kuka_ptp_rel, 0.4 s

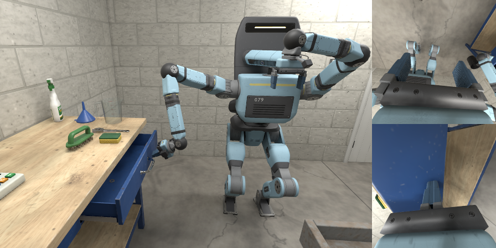R joints -55 128 -3 109 54 -78 59, 411 -693 27, -9 -88 -47, -15 48 -86, 0. L joints 124 0 -98 66 -56 97 -114, 578 -89 462, 0 0 -100, 0 -100 0, 94. Torso joints 171. Camera 1458 -435 616, -93 -7 -35, -7 100 0

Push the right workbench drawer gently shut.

R: PTP_REL {A1 -0.23, A2 -1.48, A3 -2.35, A4 -3.91, A5 -3.51, A6 1.54, A7 -0.89}
